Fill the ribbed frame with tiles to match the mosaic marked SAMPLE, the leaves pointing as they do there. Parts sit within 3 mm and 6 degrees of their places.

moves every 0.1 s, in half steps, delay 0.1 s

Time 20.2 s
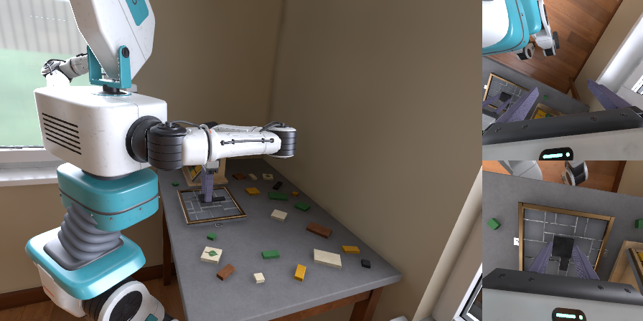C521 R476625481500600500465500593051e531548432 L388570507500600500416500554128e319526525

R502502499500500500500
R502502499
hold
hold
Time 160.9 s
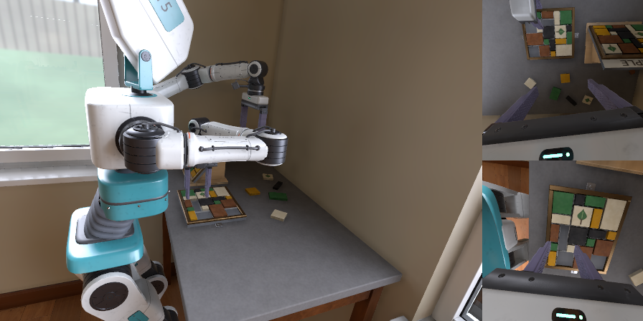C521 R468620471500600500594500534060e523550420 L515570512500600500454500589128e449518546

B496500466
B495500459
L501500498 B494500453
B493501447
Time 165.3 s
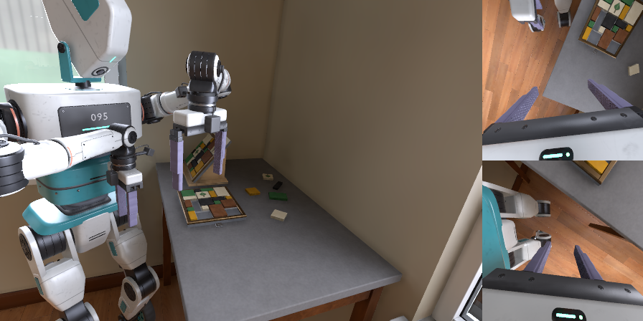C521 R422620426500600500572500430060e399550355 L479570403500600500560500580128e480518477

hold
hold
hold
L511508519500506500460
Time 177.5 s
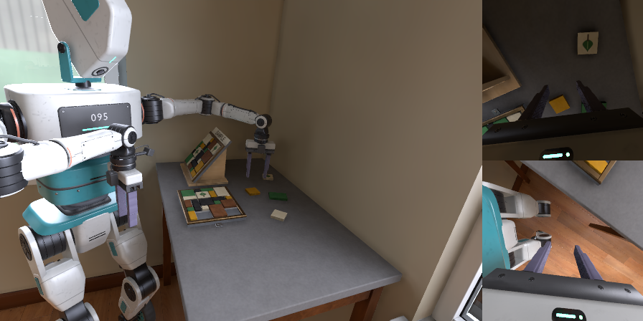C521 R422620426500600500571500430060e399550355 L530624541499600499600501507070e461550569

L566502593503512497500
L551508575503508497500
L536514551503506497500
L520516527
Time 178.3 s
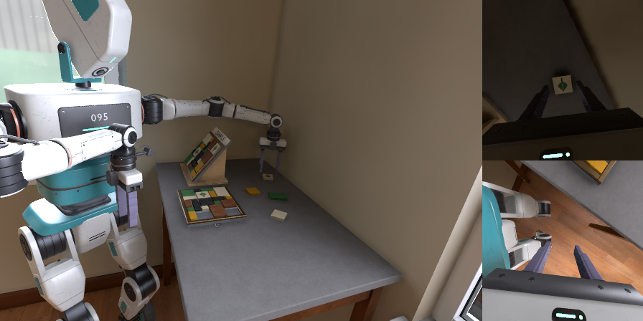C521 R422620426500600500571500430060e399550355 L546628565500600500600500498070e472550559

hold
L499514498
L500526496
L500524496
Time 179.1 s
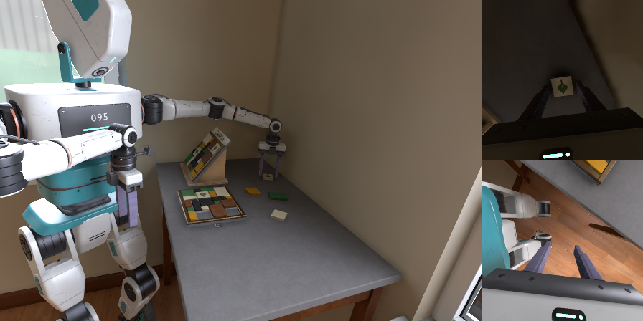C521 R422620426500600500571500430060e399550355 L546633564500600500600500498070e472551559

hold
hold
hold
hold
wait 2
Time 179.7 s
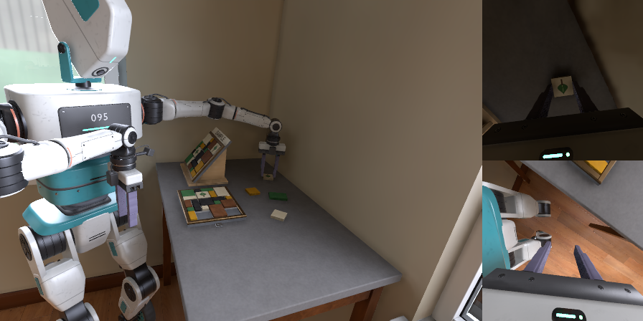C521 R422620426500600500571500430060e399550355 L546633564500600500600500498051e472551559

hold
L499484496500498500500
L497466491500494500500
L489460476500484500500
L480462456500474500500
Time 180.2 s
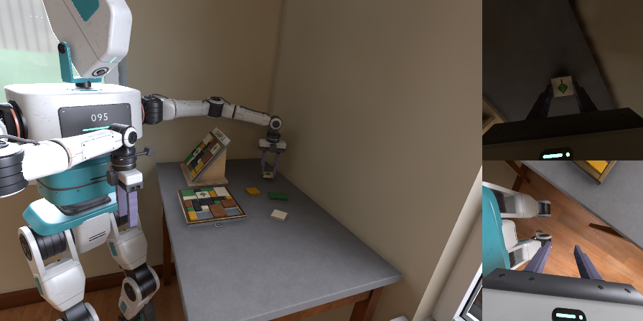C521 R422620426500600500571500430060e399550355 L545628563500600500600500502051e471550560

L469468426498458501500
L456476403498444501500
L453486394501438502500
L452496392499436503500
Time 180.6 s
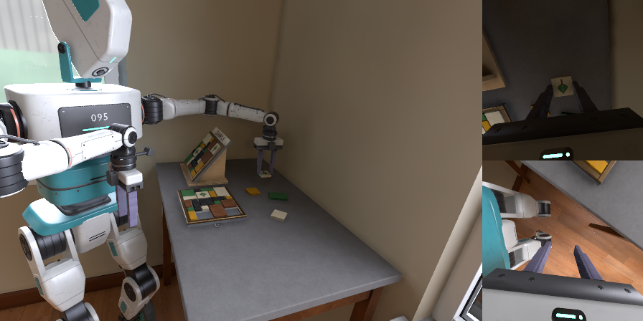C521 R422620426500600500571500430060e399550355 L539622548501600501595499530051e465550565

L452502392498436501500
L452502392498436501500
L451500390496434501500
L451502390499434503500
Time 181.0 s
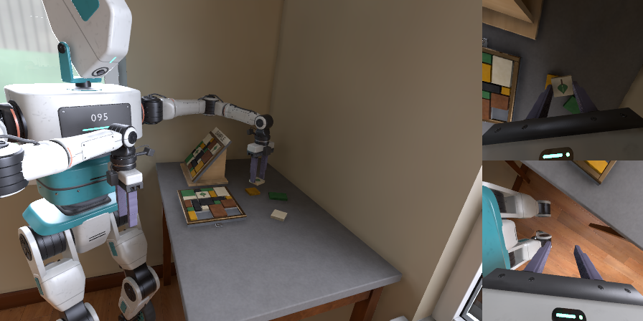C521 R422620426500600500571500430060e399550355 L527622522501600501565499576051e465549565

Re502500499 L452502392499436503500e530492472
L452500392498436501500
L452500392498436501500
L452502392498436501500
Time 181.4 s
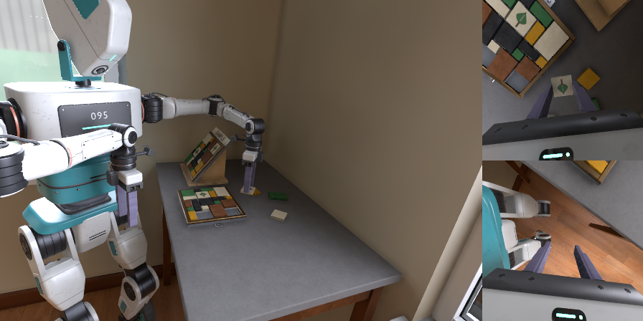C521 R422620426500600500572500430060e399550355 L516622497500600501522499598051e472548559

L452500392498436501500
Re502500499 L454500398498438501500e543478437
L464508419498450501500
L478512446500466500500
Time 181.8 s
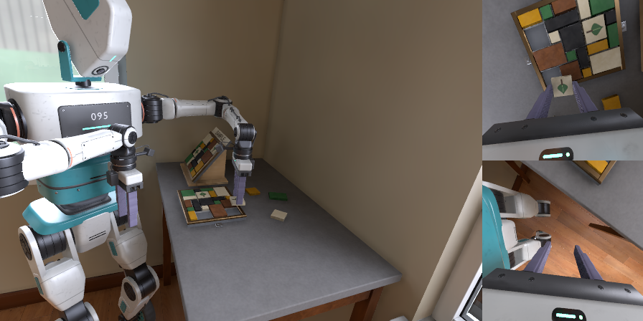C521 R422620426500600500571500430060e399550355 L506622475500600501476500597051e482547547

L486516473498482501500
L497510491
L499504498500498500500
L500504500
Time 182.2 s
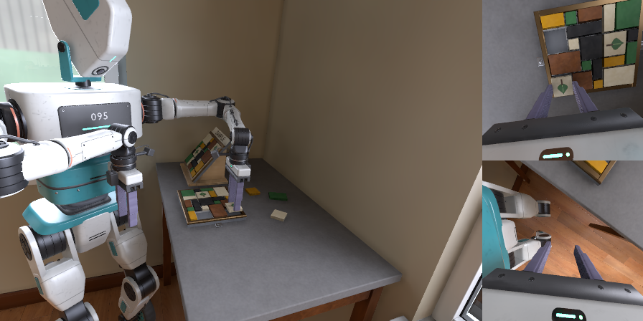C521 R422620426500600500572500430060e399550355 L503625469500600500464500593051e485547541

hold
hold
hold
hold
L500508500
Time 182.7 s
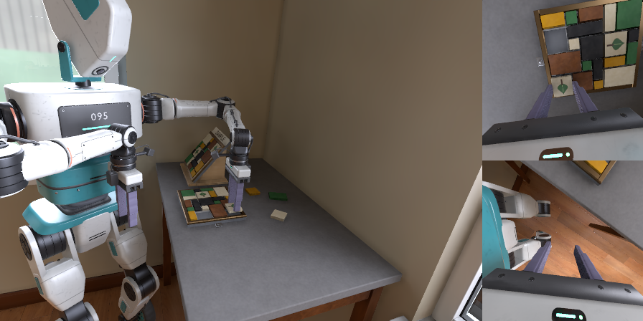C521 R422620426500600500571500430060e399550355 L503626469500600500464500593051e485547541

L501516502
L500518500
L500516500
hold
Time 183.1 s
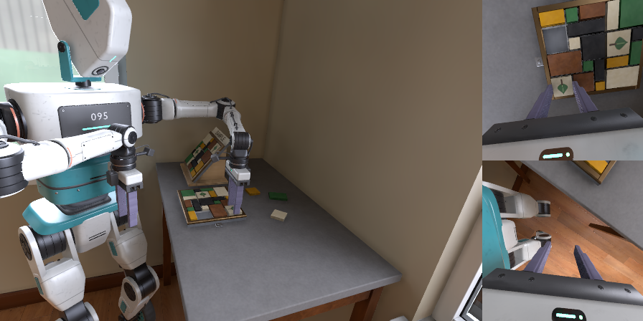C521 R422620426500600500571500430060e399550355 L503629469500600500464500593051e485548541

L500502500
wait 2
L500500500498502501510
L500500500498502501509
L500500500500500500500
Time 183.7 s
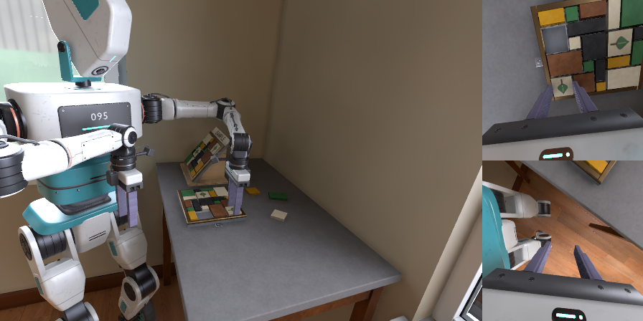C521 R422620426500600500571500430060e399550355 L503630469500600500464500593051e485548541

hold
hold
hold
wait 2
L501482504
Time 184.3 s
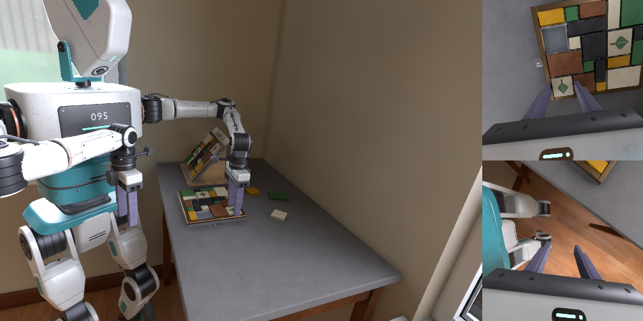C521 R422620426500600500571500430060e399550355 L503629469500600500464500593060e485548541

L504468511500500500510
L512474527500498500500
L519488546
L532496576500498500500
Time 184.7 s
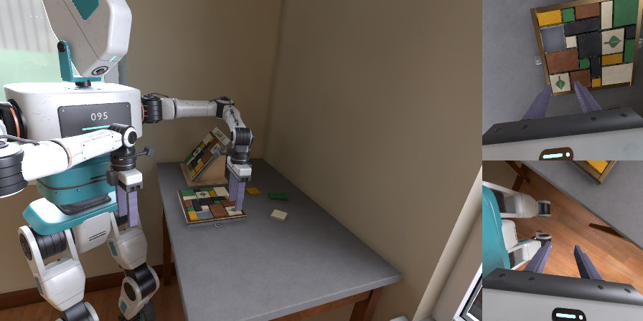C521 R422620426500600500571500430060e399550355 L505625472500600500464500593063e483547544

L542498602500496500500
L546500613500494500500
L546502613
L546500613502496499500
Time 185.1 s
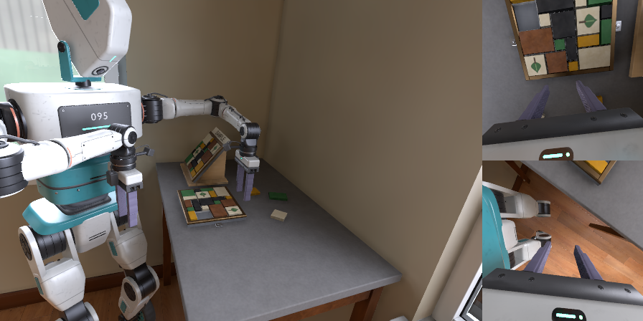C521 R422620426500600500571500430060e399550355 L513624493500600499461500592070e474548557

L544502609502496499500
L536508587502496499500
L523514558
L513516529
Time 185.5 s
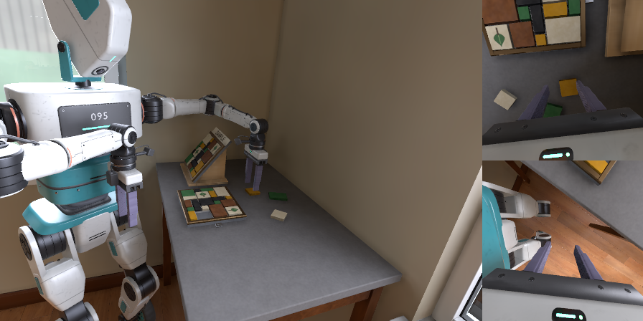C521 R422620426500600500571500430060e399550355 L522625516499600500459500591070e466549565

L506514511
hold
hold
L499500498
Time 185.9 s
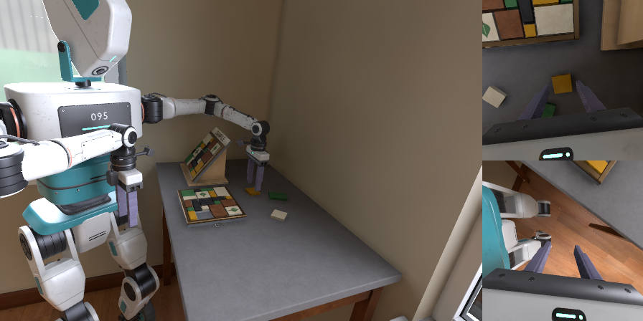C521 R422620426500600500571500430060e399550355 L524628520500600500459500591070e466549565

hold
L500502500
L500512500
L499524498
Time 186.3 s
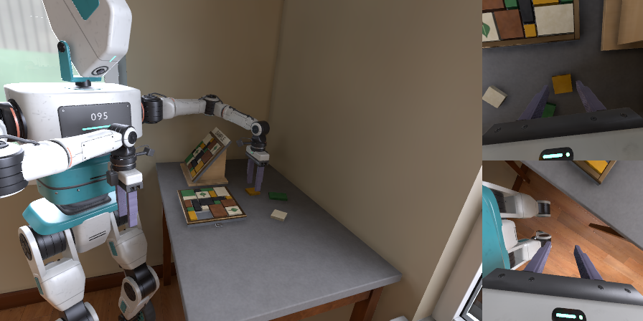C521 R422620426500600500571500430060e399550355 L524628520500600500458500591070e466549565

L501524497
L500518500
L500510500
hold
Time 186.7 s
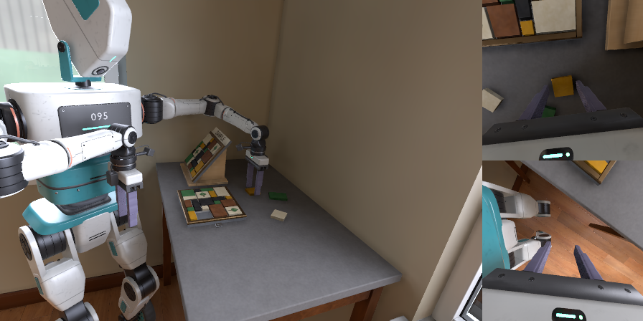C521 R422620426500600500571500430060e399550355 L524633519500600500458500591070e466550565

hold
L500500500500498500472
hold
hold
hold
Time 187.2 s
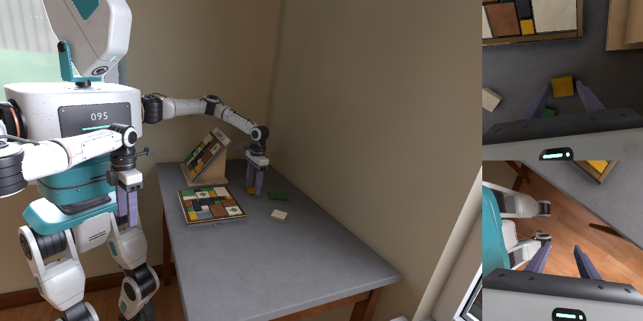C521 R422620426500600500571500430060e399550355 L524633519500600500458500591058e466550564

hold
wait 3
L497482497
L493466492
L484460480500502500500
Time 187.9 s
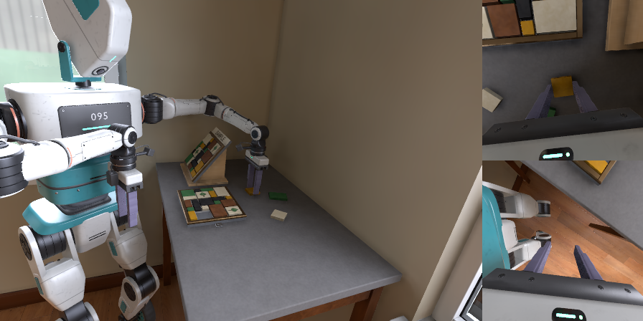C521 R422620426500600500571500430060e399550355 L524632519500600500458500591051e466549565

L471462462
L452470439
L438478418498502501500
L431488410498504501500
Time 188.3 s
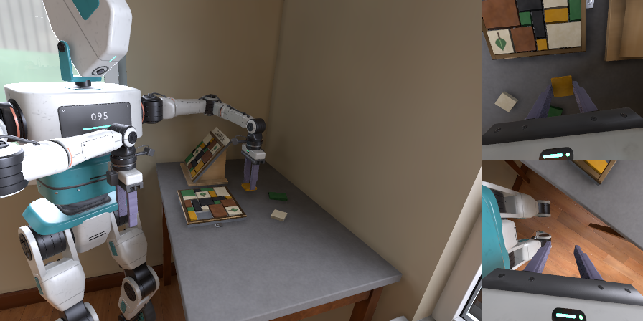C521 R422620426500600500571500430060e399550355 L517624511500600500458500591051e466549565

L428496409
L428500409501504502500
L428500409
L430500408498502501500e545496449
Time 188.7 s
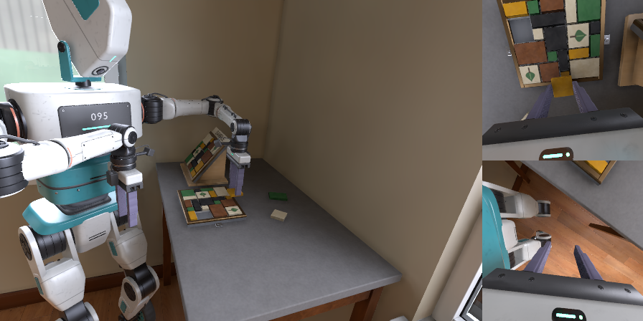C521 R422620426500600500571500430060e399550355 L502622491501600501461500592051e472549559

L431500410498502501500e548492440
L431498410498504501500e550496426
L432500414e546500421
L445508433499502503500e535502432
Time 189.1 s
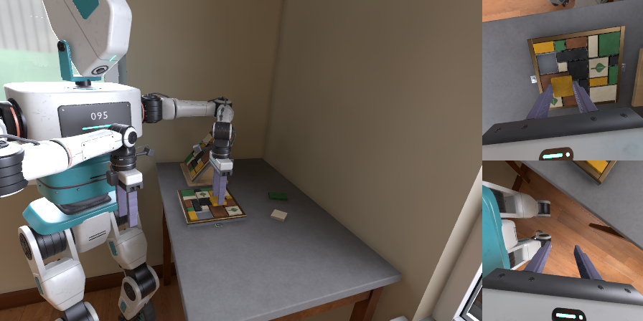C521 R422620426500600500571500430060e399550355 L486622470501600500463500593051e483548545

L464514454
L480514475
L493510492
L499506498
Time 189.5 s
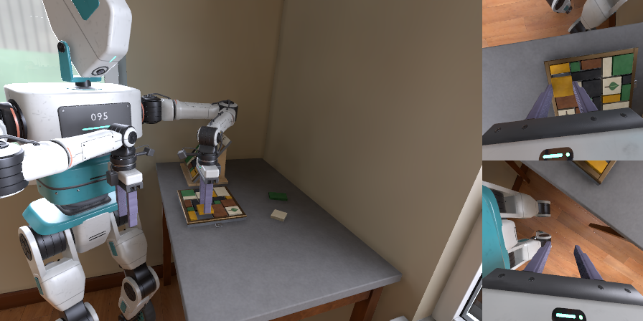C521 R422620426500600500571500430060e399550355 L477625459500600500464500593051e488549533

L502504499
hold
L501502502
hold
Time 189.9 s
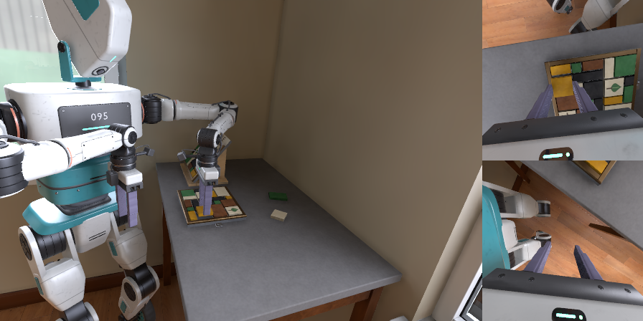C521 R422620426500600500571500430060e399550355 L477626459500600500464500593051e488550533

hold
hold
L500508500
L501516502
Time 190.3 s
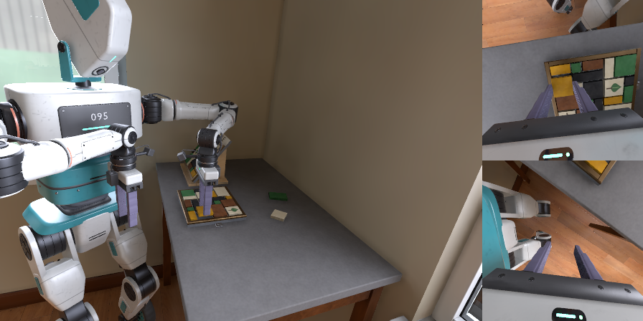C521 R422620426500600500571500430060e399550355 L477626459500600500464500593051e488550533

L501516502
L500514500
hold
hold
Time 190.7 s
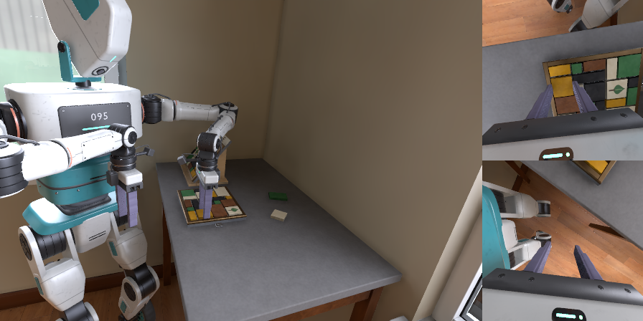C521 R422620426500600500571500430060e399550355 L477630459500600500464500593051e488551533

hold
L500500500500500500510
L500500500500500500509
hold
hold
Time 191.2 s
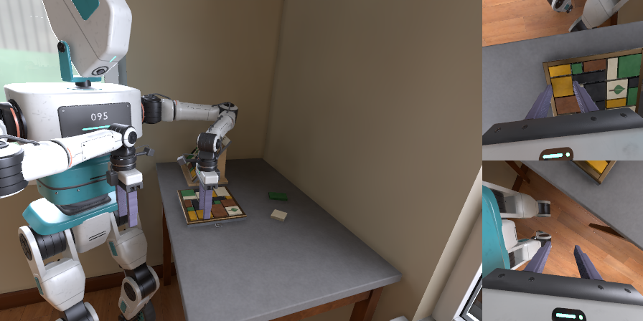C521 R422620426500600500571500430060e399550355 L477629459500600500464500593061e488551533

hold
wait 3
L500482500
L500462500500500500525
L492440496
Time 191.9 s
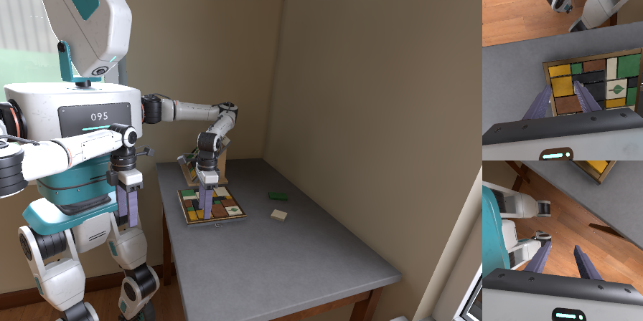C521 R422620426500600500571500430060e399550355 L477628459500600500464500593060e488551533

L481426494
L469418492
L462418488e506462476
L457428486e507460472
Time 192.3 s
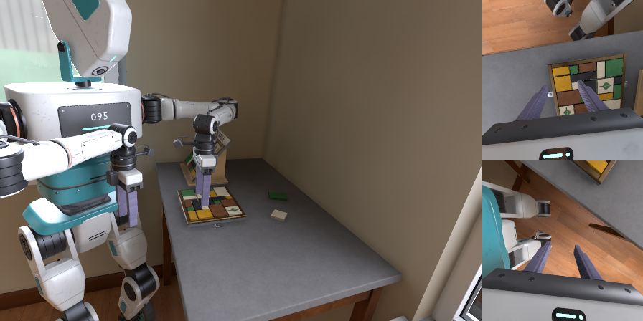C521 R422620426500600500571500430060e399550355 L473612458500600500464500593085e489546532

L455440487
L464460490
L476476494500500500500
L489490498
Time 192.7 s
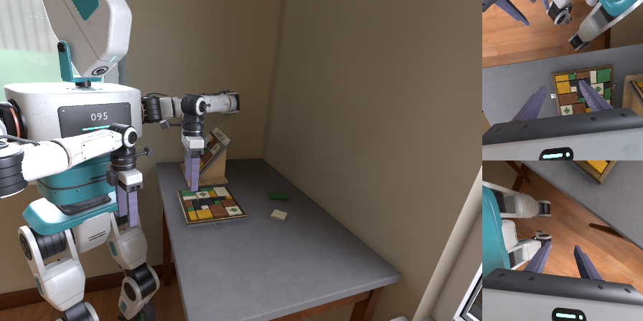C521 R422620426500600500571500430060e399550355 L464599455500600500464500593085e490538526

hold
hold
hold
hold
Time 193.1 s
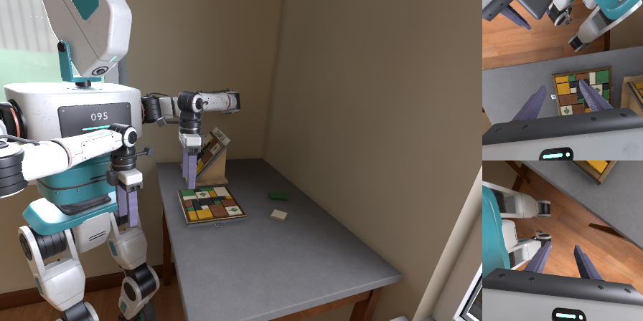C521 R422620426500600500571500430060e399550355 L463598455500600500464500593085e490537525

hold
hold
hold
hold
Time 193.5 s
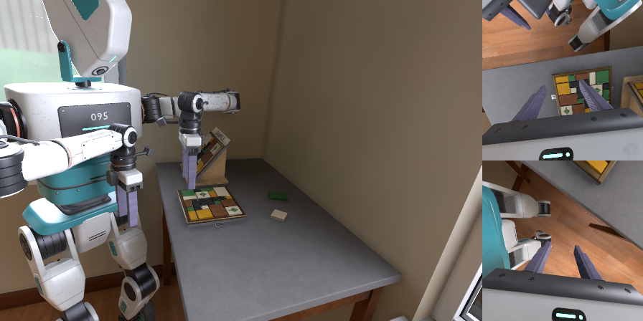C521 R422620426500600500571500430060e399550355 L463598455500600500464500593085e490538525

hold
hold
hold
hold
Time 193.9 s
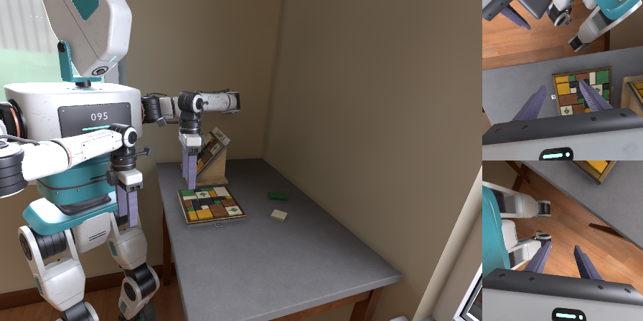C521 R422620426500600500571500430060e399550355 L463598455500600500464500593085e490538525

done
